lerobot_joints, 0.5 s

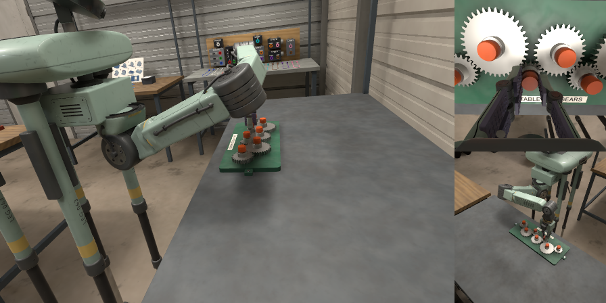R joints 14 111 -76 108 -65 96 -82, 537 310 69, 0 0 -100, 0 -100 0, 23. Torso joints 567. Base. Camera 639 -640 387, -19 89 -41, 98 16 -11
{"j1.pos": 13.9, "j2.pos": 111.1, "j3.pos": -75.8, "j4.pos": 108.4, "j5.pos": -65.3, "j6.pos": 96.1, "j7.pos": -81.7, "grip.pos": 19, "t1.pos": 566.5, "forward.pos": 0.0, "left.pos": 0.0, "turn_left.pos": 0.0}

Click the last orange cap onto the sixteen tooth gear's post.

{"j1.pos": 13.9, "j2.pos": 111.2, "j3.pos": -75.6, "j4.pos": 108.0, "j5.pos": -65.3, "j6.pos": 96.2, "j7.pos": -81.9, "grip.pos": 32, "t1.pos": 567.1, "forward.pos": 0.1, "left.pos": 0.0, "turn_left.pos": 0.0}
